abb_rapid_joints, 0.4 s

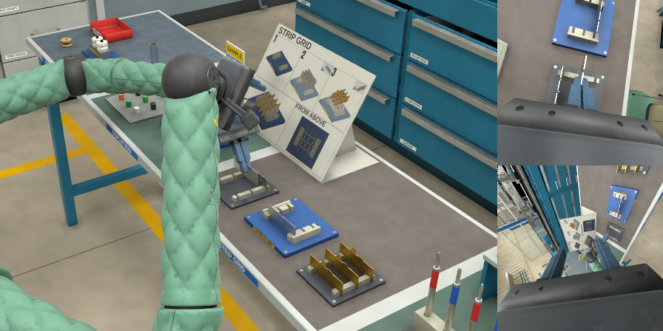R joints 71 62 -17 119 87 -90 -62, 661 -384 430, 72 41 -55, -55 -15 -82, 56. L joints 84 30 -76 95 -81 68 -23, 817 -68 75, 4 -58 -81, -100 -6 0, 2. Torso joints 502. Camera 108 -1406 1026, 40 75 -53, 88 -47 0
T_ROB_R: MoveAbsJ [70.6,61.7,-17.3,118.7,86.8,-90.2,-62.3], vmax, fine, tool0;
T_ROB_R: g_MoveTo 56.0;
T_ROB_L: MoveAbsJ [83.9,29.9,-76.4,95.4,-81.1,67.7,-23.4], vmax, fine, tool0;
T_ROB_L: g_MoveTo 1.6;
Set_torso [502.3];

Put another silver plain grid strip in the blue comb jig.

T_ROB_R: MoveAbsJ [70.7,61.6,-17.3,118.7,86.7,-90.3,-62.3], vmax, fine, tool0;
T_ROB_L: MoveAbsJ [85.6,20.9,-77.0,89.2,-82.9,67.4,-20.2], vmax, fine, tool0;
T_ROB_L: g_MoveTo 0.0;
